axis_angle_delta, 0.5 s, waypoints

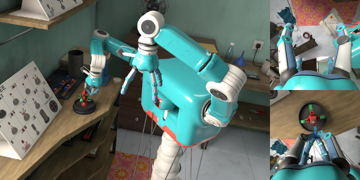R 372 -313 939, 5 -23 -97, -94 33 -12, 1, tips 0 -5 123, 9 0 123, 0 9 124, -6 0 123. L 413 204 1260, 0 0 -100, 0 -100 0, 126, tips 0 73 123, 73 0 123, 0 -73 123, -73 0 123. Base. Camera 864 817 1679, -49 -72 -49, -85 51 10

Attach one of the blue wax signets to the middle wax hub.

right position: 0.4 -0.6 -0.7; rotation: -0.19 -0.92 -0.34 0.1; gripper: 0.0; thumb: 0.0 0.5 -0.3; index: -0.7 0.0 -0.3; middle: 0.0 -0.7 -0.4; ring: 0.5 0.0 -0.3
left position: 0.0 0.0 0.0
